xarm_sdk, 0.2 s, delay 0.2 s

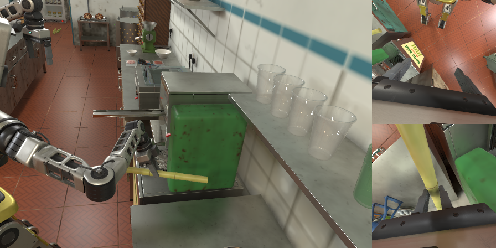R 399 -492 193, 20 -38 -91, 89 46 0, 25. L 319 61 548, 0 0 -100, 0 100 0, 110. Camera -346 -1034 936, 76 44 -49, 54 -84 9
right.set_servo_cartesian([398.7, -491.6, 193.1, 179.9, 25.1, 117.4])
right.set_gripper_position(196)
left.set_servo_cartesian([318.7, 60.9, 547.8, -179.8, 0.0, -180.0])
left.set_gripper_position(850)

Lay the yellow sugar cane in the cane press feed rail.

right.set_servo_cartesian([385.8, -406.3, 229.4, 179.8, 25.1, 112.0])
right.set_gripper_position(122)
left.set_servo_cartesian([323.0, 69.8, 547.4, -179.9, 0.0, -180.0])
